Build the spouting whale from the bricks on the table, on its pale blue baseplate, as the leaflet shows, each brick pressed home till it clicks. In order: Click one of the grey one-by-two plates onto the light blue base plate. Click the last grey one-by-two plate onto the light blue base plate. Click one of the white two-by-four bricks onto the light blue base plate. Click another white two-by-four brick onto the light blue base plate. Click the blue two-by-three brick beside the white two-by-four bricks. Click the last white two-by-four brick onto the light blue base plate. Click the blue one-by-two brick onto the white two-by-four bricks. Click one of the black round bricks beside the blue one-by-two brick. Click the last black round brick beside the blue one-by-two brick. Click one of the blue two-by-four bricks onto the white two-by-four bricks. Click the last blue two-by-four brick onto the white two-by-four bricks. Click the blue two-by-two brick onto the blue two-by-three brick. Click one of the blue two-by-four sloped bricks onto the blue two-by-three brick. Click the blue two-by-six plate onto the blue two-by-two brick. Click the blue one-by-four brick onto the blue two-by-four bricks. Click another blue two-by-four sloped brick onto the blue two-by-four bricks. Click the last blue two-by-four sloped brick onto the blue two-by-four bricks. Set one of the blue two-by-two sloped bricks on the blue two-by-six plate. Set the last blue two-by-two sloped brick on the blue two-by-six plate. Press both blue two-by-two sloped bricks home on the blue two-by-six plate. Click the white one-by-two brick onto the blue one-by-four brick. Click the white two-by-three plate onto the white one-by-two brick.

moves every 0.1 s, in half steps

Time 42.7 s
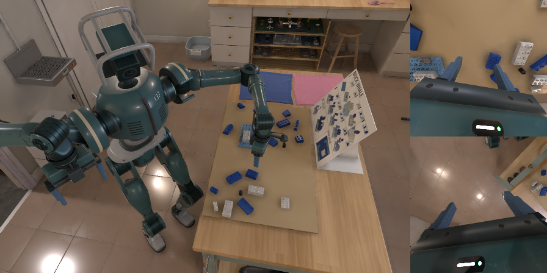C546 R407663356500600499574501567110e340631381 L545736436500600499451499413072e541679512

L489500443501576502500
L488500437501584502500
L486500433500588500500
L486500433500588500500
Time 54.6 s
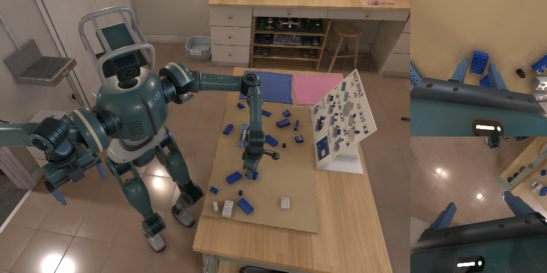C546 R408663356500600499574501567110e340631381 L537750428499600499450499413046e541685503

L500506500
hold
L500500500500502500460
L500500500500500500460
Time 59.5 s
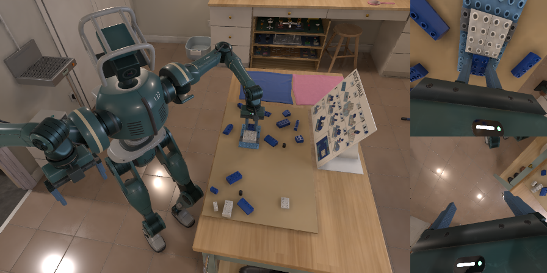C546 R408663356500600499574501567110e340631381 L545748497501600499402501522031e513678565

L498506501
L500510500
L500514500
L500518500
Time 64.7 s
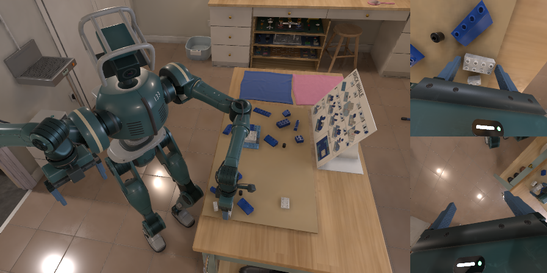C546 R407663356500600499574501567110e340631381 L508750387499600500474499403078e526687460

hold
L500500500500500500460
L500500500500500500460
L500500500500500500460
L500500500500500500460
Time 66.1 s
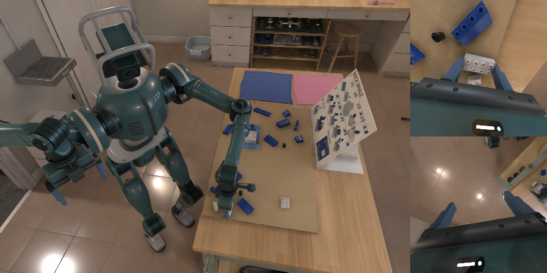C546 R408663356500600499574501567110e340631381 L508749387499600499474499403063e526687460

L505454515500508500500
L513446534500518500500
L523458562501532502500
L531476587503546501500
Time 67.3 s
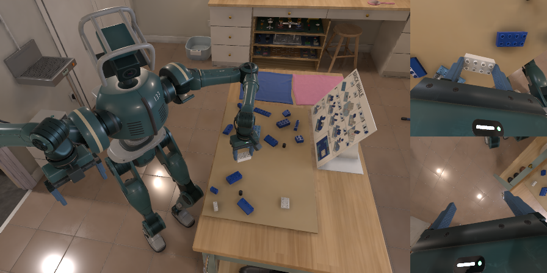C546 R408663356500600499574501567110e340631381 L530738447500600500403500477063e540681518

L542500618503560501500
L539500612502558499500
L534502593500548500500
L524504569501536502500
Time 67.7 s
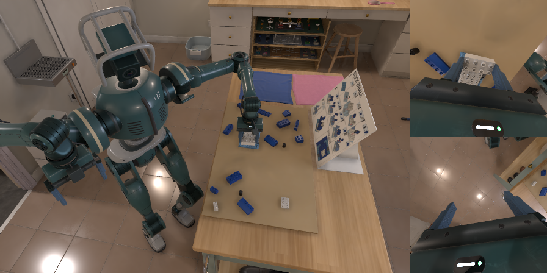C546 R407663356500600499574501567110e340631381 L537739468500600500401500514063e532680542

L514510540501522502500
L506514517
L503510505502502499500
hold
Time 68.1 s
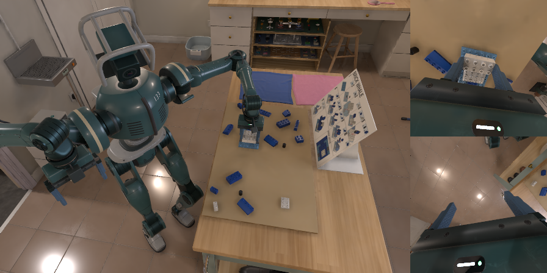C546 R408663356500600499574501567110e340631381 L539741472500600501402500522063e529680546

hold
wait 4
L501508497497500499500
L500514496
L499520498497500499500
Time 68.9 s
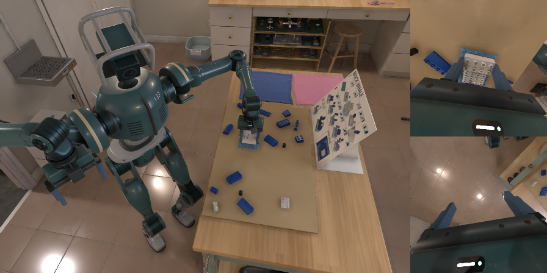C546 R407663356500600499574501567110e340631381 L539742471500600500402500521063e529680546

L500522500
L501520502
L501516502
L501514502
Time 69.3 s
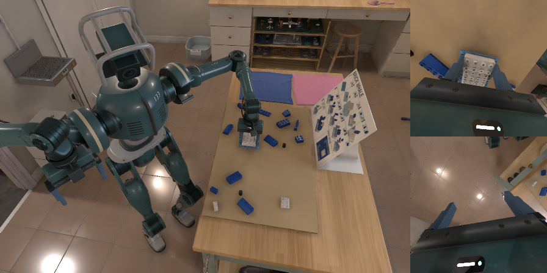C546 R408663356500600499574501567110e340631381 L539746472501600499402501521063e529681546

L501514502
hold
hold
L500502500
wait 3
L502500499
L500502500
L498502501
L498506501
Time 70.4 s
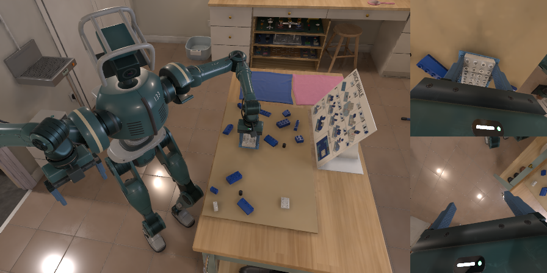C546 R407663356500600499574501567110e340631381 L539748472501600499402501521063e529681546

L500512500
L500516500
L500522500
L501526502
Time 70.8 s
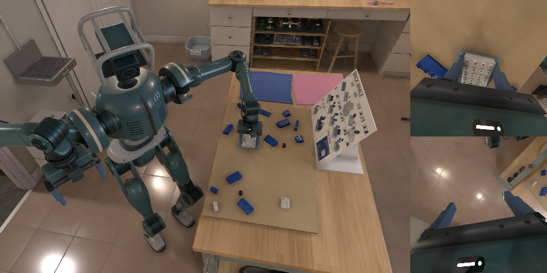C546 R407663356500600499574501567110e340631381 L539749472501600499402501521063e529681546

L501526502
hold
L501524502
hold
hold
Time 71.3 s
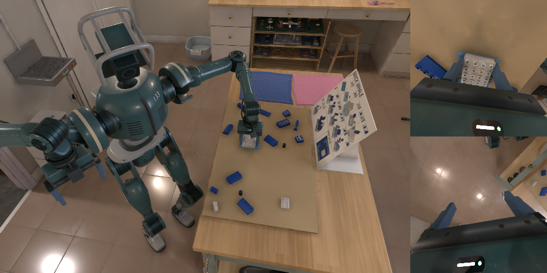C546 R407664356500600499574501567110e340631381 L539749472501600498402501522063e529681546

L500512500
L499504498500500500510
L499502498
hold
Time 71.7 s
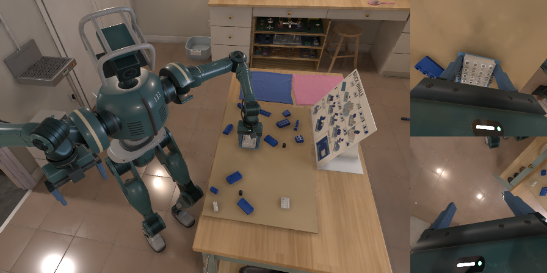C546 R408663356500600499574501567110e340631381 L539750471501600498402501522073e529681546

L500498500
hold
hold
hold
L499484498
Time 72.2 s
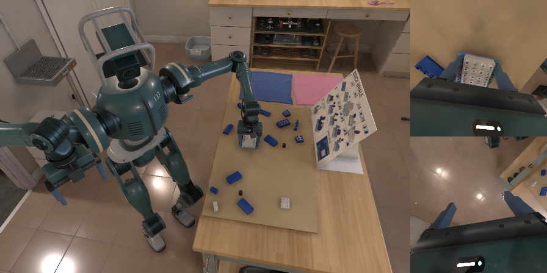C546 R408663356500600499574501567110e340631381 L539749471501600498402501522073e529681546

L496470493
L482462473500504500500
Re500500500 L467462449500510500500e524492459
L449476421500516500500e538492425
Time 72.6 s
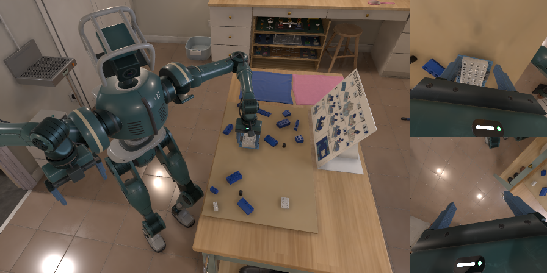C546 R407663356500600499574501567110e340631381 L535742466501600498403501525073e532680542

L433492399501518502473
L423500389501520502500
L421500385500522500500
L421500385500522500500
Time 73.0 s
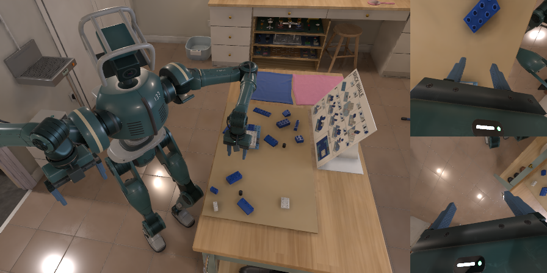C546 R408663356500600499574501567110e340631381 L520741443500600499408501539052e540681517

L420500386500522500500e505504359
L420500386500522500500e489498355
L423500389500520500500
L436500405500518500500
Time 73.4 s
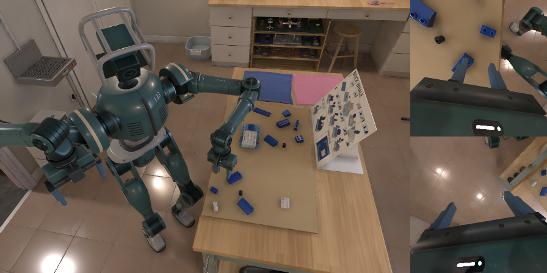C546 R407664356500600499574501567110e340631381 L503741420500600500415500553046e538682486

L449498427498514501500
L469506457498508501500
L487510480
L499510494
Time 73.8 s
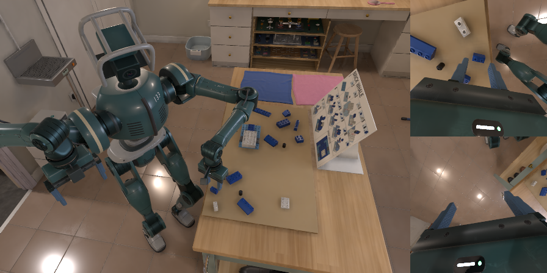C546 R407663356500600499574501567110e340631381 L495742409500600500419500559046e534683473

hold
L500500500
hold
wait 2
L499510503500502500500
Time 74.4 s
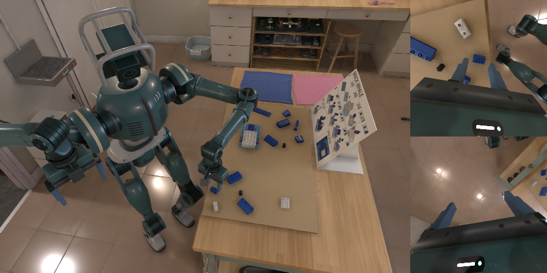C546 R407663356500600499574501567110e340631381 L495742409500600500419500559046e534683473

L500520504
L500532504500502500500
L501536502
L500528500
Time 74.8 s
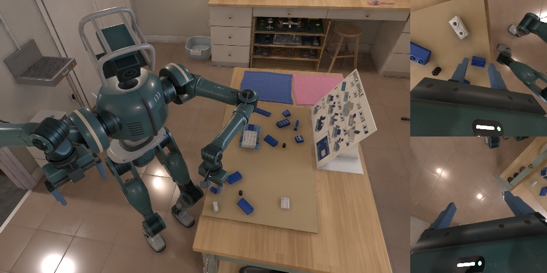C546 R408663356500600499574501567110e340631381 L495748409500600500420500560046e534686474

L500516500
L500506500
hold
L500500500500500500460
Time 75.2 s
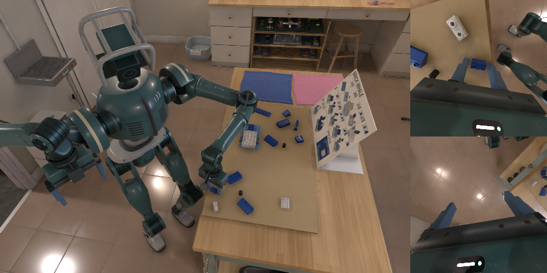C546 R407663356500600499574501567110e340631381 L495750409500600500420500560046e534687474

L500500500500500500460
L500500500500500500460
L500500500500500500464
hold
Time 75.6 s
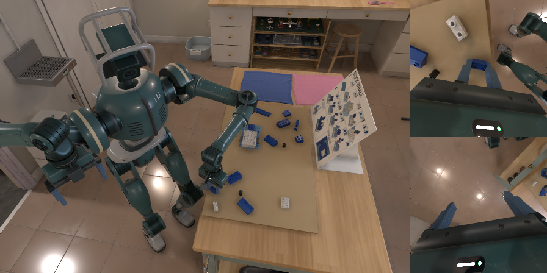C546 R407663356500600499574501567110e340631381 L495750409500600500420500560031e534687474

hold
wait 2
L504484507
L511468517500498500500
L528452542500492500500
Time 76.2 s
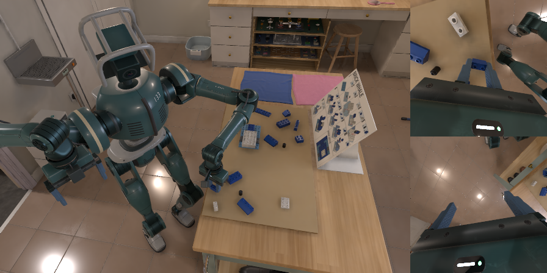C546 R407663356500600499574501567110e340631381 L496747411500600499420500559031e535685476

L546448569500486500500
L562462596500484500500
L572482611500482500500
L576496619501480502500e511490645
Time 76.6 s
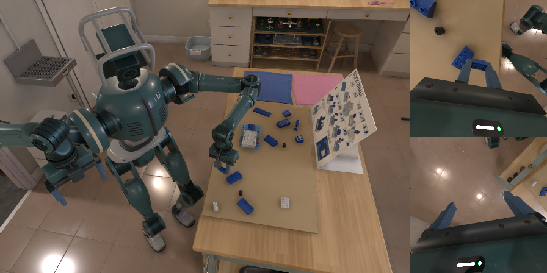C546 R408663356500600499574501567110e340631381 L508739429500600498413501550031e541681498

L576500619503478501500e496490643
L575502617503478501500e483492643
L576502619502480499500
L578500618502480499500
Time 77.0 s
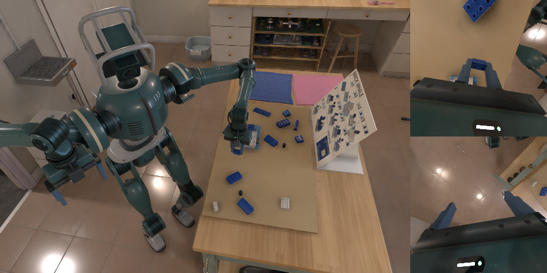C546 R408664356500600499574501567110e340631381 L525739454500600499407500536031e537680529

L574500615502480499500
L563500598501484502500
L549502574500488500500
L530510545502492499500
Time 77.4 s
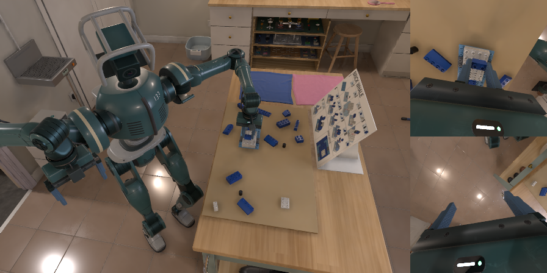C546 R407663356500600499574501567110e340631381 L538739475500600499403500524031e527679550

L513516520502496499500
L505512506
hold
hold
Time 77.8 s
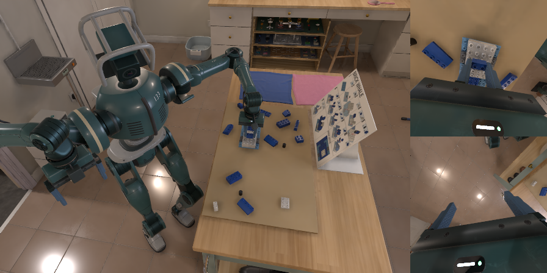C546 R407663356500600499574501567110e340631381 L540741478500600500402500522031e526679552

hold
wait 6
L499504498
L499506498500498500500
L500508500
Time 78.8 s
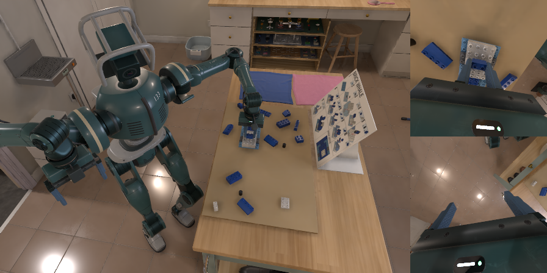C546 R407663356500600499574501567110e340631381 L540742477500600500402500522031e526679551

L500510500
hold
hold
hold
L498500501
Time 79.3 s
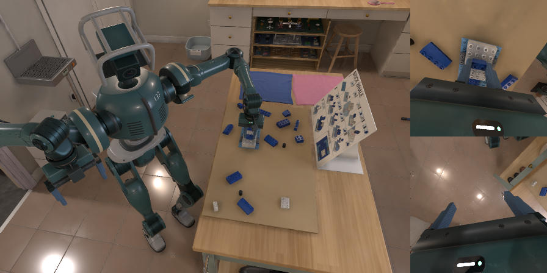C546 R408663356500600499574501567110e340631381 L540743478500600500402500521031e526679551

hold
L499500498
hold
L502502499
hold
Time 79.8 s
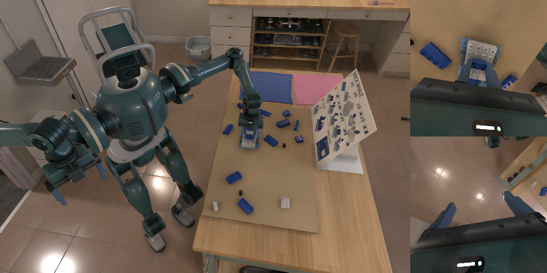C546 R407663356500600499574501567110e340631381 L540743477500600500402500521031e526679551

L503502501
L502502504
L501506502
L500510500
